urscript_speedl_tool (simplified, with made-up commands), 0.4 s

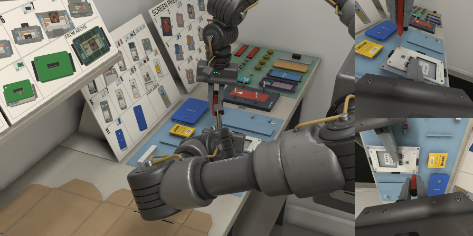R 132 720 1385, 0 100 0, -99 0 16, 14. L 165 789 1316, 21 42 88, 97 0 -23, 0. Base. Camera 823, 2 49 87, 100 -4 0

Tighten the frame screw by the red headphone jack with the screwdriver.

right: speedl(in_tool([0.001, -0.001, 0.007, 0.00, 0.00, 0.50]), a=5)
right: rq_move(254)
left: speedl(in_tool([0.000, 0.000, 0.000, 0.00, 0.00, 0.00]), a=5)
left: rq_move(255)
set_base([0.000, 0.000, 0.000])
